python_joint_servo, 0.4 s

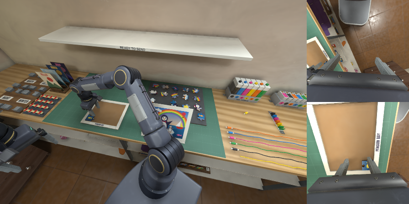R joints 8 54 21 64 -40 70 -7, 609 -198 57, 0 0 -100, -47 88 0, 56. L joints -25 23 3 89 -19 78 33, 436 89 239, 0 0 -100, 0 100 0, 110. Torso joints 484. Base. Head -53 49. Camera 21 -63 675, 39 -53 -75, -80 -60 0
right.servo_j([0.138, 0.950, 0.369, 1.124, -0.696, 1.225, -0.117])
right.gripper.move(0.056)
left.servo_j([-0.433, 0.397, 0.052, 1.559, -0.336, 1.367, 0.582])
left.gripper.move(0.110)
torso.move(0.484)
base.move(0.000, 0.000, 0.000)
head.move(-0.927, 0.851)

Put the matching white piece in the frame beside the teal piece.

right.servo_j([0.373, 0.763, 0.397, 1.346, -0.692, 1.142, -0.318])
left.servo_j([-0.434, 0.396, 0.053, 1.553, -0.336, 1.373, 0.581])
torso.move(0.482)
base.move(0.000, 0.000, 0.001)
